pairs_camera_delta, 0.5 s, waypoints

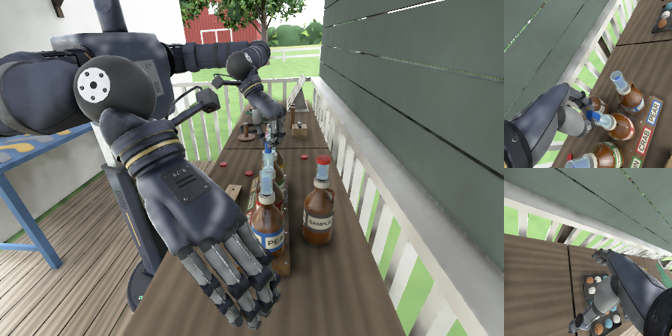R -37 116 283, 6 87 48, 76 27 -59, 96, tips 15 -26 115, 21 120 115, 4 120 116, -13 121 113, -28 116 93. L 45 -74 661, 6 88 48, -75 -28 60, 13, tips 15 -32 124, 24 -60 125, 7 -60 125, -10 -41 61, -22 -39 56. Base. Camera 583, -6 -87 -48

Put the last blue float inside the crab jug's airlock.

R: position x=+0 y=+0 z=+0 thumb thumb_x=+0 thumb_y=+0 thumb_z=+0 index index_x=+0 index_y=+0 index_z=+0 ring ring_x=+0 ring_y=+0 ring_z=+0 little little_x=+0 little_y=+1 little_z=-1 | L: position x=+1 y=+12 z=+7 rotation rx=-0.1 ry=+0.0 rz=+0.0 grip=-13 thumb thumb_x=+0 thumb_y=-3 thumb_z=-1 index index_x=+0 index_y=+2 index_z=+0 middle middle_x=+0 middle_y=+3 middle_z=-1 ring ring_x=+0 ring_y=+0 ring_z=+0 little little_x=+0 little_y=-1 little_z=-1 | base forward=+0 left=+0 turn_left=+0.0
